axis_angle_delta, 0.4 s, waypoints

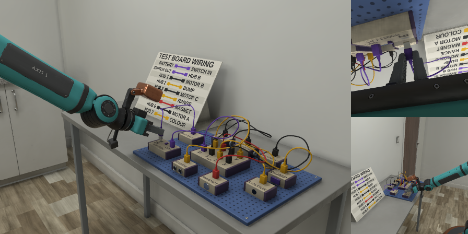R 586 -351 838, 77 -44 -46, 50 87 0, 14. Camera -285 -760 1199, 88 35 -31, 37 -93 0

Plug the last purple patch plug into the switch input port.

position: 0.0 -0.1 -0.3; rotation: -0.77 0.02 -0.63 0.1; gripper: 0.0
